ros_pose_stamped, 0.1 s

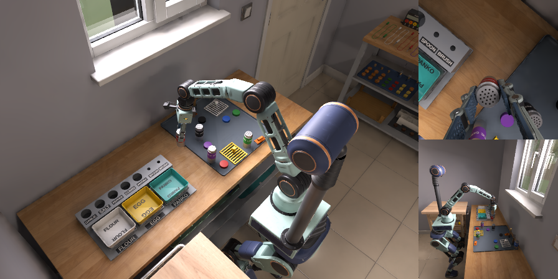R 611 59 146, 8 11 -99, 79 -61 0, 41. Base. Camera -187 792 1364, 42 -50 -76, -74 -67 4
pose: {position: {x: 0.6114, y: 0.0593, z: 0.1464}, orientation: {x: -0.895, y: -0.440, z: -0.063, w: 0.031}}
gripper: {position: 0.0410}
base: {forward: 0.0000, left: 0.0000, turn_left: 0.000}

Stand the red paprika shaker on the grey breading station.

pose: {position: {x: 0.6158, y: 0.1136, z: 0.1574}, orientation: {x: -0.915, y: -0.396, z: -0.064, w: 0.028}}
gripper: {position: 0.0313}
base: {forward: -0.0001, left: 0.0000, turn_left: 0.000}
